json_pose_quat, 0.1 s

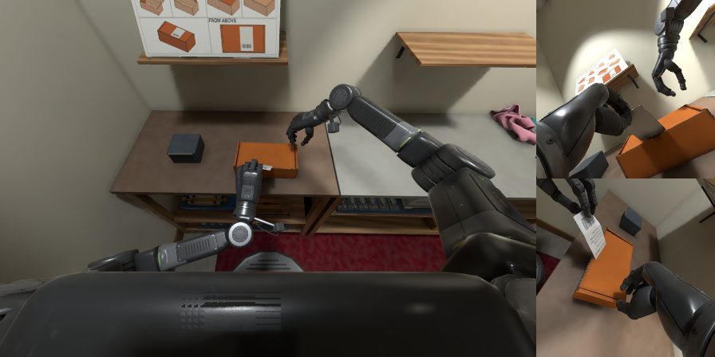R 540 -116 896, 0 0 -100, 25 97 0, 18, tips 15 30 124, 21 63 125, 4 63 125, -12 64 122, -28 66 110. L 405 31 911, 88 -11 -47, -46 6 -89, 0, tips 16 -44 122, 20 -56 125, 4 -58 125, -13 -53 122, -27 -56 109. Base. Head 0 58. Camera 67 0 1411, 52 0 -86, 0 -100 0
{"right": {"position": [0.540, -0.116, 0.896], "rotation": [0.000, -0.124, -0.992, 0.000], "gripper": 0.018, "thumb": [0.015, 0.030, 0.124], "index": [0.021, 0.063, 0.125], "middle": [0.004, 0.063, 0.125], "ring": [-0.012, 0.064, 0.122], "little": [-0.028, 0.066, 0.110]}, "left": {"position": [0.405, 0.031, 0.911], "rotation": [0.342, -0.566, 0.642, -0.388], "gripper": 0.000, "thumb": [0.016, -0.044, 0.122], "index": [0.020, -0.056, 0.125], "middle": [0.004, -0.058, 0.125], "ring": [-0.013, -0.053, 0.122], "little": [-0.027, -0.056, 0.109]}, "base": [0.000, 0.000, 0.000], "head": [0.000, 1.013]}

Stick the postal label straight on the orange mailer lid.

{"right": {"position": [0.541, -0.116, 0.896], "index": [0.021, 0.064, 0.126], "middle": [0.004, 0.064, 0.126], "ring": [-0.013, 0.064, 0.122]}, "left": {"position": [0.438, 0.016, 0.917], "rotation": [0.368, -0.576, 0.616, -0.392], "gripper": 0.001, "thumb": [0.016, -0.048, 0.121], "index": [0.020, -0.052, 0.124], "middle": [0.004, -0.057, 0.124], "little": [-0.027, -0.055, 0.109]}}
